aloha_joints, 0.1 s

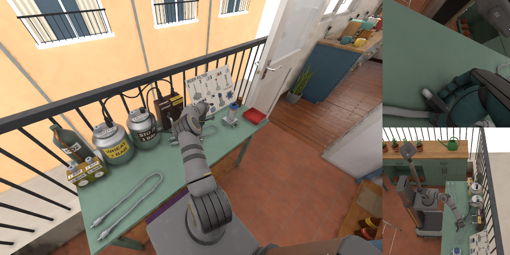R joints 17 70 -42 63 -133 -88 -13, 433 -271 777, 24 -7 -97, -63 74 -21, 28, tips 13 19 104, 18 59 105, 3 60 105. Torso joints 518. Base. Camera 3 109 1490, 54 -42 -73, -61 -79 0
[0.288, 1.220, -0.737, 1.098, -2.314, -1.536, -0.230, 0.35, 0.013, 0.019, 0.104, 0.018, 0.059, 0.105, 0.003, 0.060, 0.105, 0.518, 0.000, 0.000, 0.000]

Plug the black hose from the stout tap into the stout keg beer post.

[0.288, 1.221, -0.737, 1.097, -2.314, -1.536, -0.230, 0.28, 0.013, 0.023, 0.104, 0.018, 0.055, 0.105, 0.003, 0.055, 0.105, 0.518, 0.000, 0.000, 0.000]
